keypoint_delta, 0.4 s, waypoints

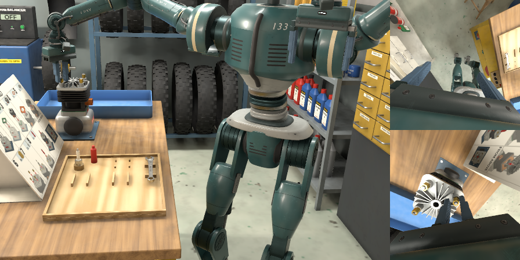R -487 390 1498, 1 100 0, -66 1 -75, 22. L 284 177 914, 0 100 0, -86 0 51, 110. Base. Camera 617, 1 36 93, 100 -3 0

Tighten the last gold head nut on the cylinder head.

R501500498461500509535500491 L500500500 B500500500
